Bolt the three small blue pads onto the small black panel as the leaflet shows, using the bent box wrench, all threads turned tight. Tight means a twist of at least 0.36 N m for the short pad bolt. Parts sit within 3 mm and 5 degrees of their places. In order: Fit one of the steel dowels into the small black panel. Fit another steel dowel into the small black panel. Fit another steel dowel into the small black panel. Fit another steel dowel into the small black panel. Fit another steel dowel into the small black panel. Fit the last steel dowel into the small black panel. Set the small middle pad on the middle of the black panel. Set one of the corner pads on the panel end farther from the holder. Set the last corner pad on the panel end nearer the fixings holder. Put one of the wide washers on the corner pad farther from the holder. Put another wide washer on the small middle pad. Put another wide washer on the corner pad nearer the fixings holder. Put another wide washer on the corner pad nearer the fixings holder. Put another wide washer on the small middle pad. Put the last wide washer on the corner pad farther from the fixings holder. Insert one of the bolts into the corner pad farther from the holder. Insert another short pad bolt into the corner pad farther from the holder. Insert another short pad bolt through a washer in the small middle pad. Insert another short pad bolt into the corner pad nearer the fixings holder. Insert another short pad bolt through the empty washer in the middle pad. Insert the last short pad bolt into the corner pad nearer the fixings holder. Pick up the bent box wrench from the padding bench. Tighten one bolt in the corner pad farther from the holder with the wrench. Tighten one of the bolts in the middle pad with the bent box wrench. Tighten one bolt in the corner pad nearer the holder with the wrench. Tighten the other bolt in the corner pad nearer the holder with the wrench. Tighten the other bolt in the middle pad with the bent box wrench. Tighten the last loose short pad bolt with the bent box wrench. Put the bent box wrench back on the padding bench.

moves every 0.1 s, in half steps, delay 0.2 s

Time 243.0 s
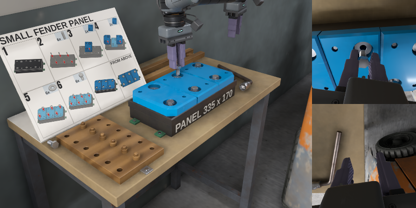C529 R575603572500600500554500584040e644514541 L516606500506600494584498554020e527525419

L500508500
L500506500
L500504500
L501506499
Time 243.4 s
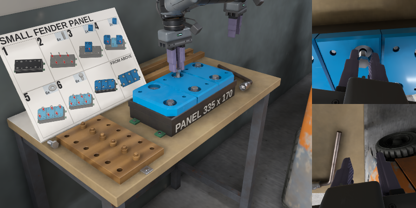C529 R575603572500600500554500584040e644514541 L516608500507600494584498554020e527525419

L501508499
L500510500
L500512500
L500508500
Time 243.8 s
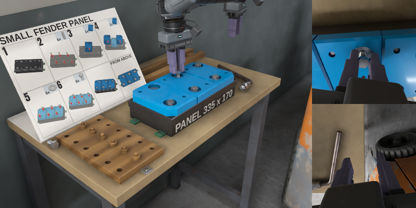C529 R575603572500600500554500584040e644514541 L516609500506600494584498554020e526525419

hold
hold
L500500500500500500510
hold
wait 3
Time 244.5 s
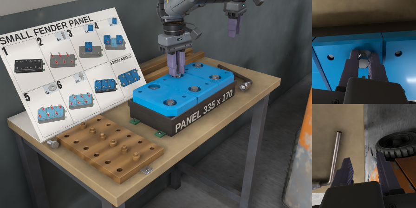C529 R575603572500600500554500584040e644514541 L516611500507600494584498554020e526525420

hold
hold
hold
L500494500
L497486497500502500509
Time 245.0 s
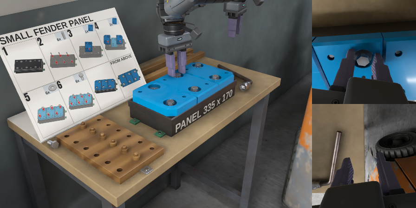C529 R575603572500600500554500584040e644514541 L516611500506600494584498554030e526525420

L479478484500510500500
L454472466501520501500
L427482445501530501500
L409498432501538501500
